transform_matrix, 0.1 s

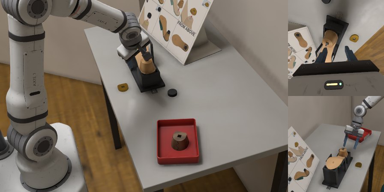R 465 283 132, 17 43 -89, -90 -31 -32, 58. Camera 196 -874 957, 18 74 -65, 95 -30 -9
matrix: 0.408 -0.897 0.170 0.465 -0.851 -0.306 0.426 0.283 -0.331 -0.318 -0.888 0.132; gripper: 0.058

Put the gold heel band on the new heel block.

matrix: 0.648 -0.711 0.274 0.437 -0.759 -0.572 0.311 0.287 -0.064 -0.409 -0.910 0.119
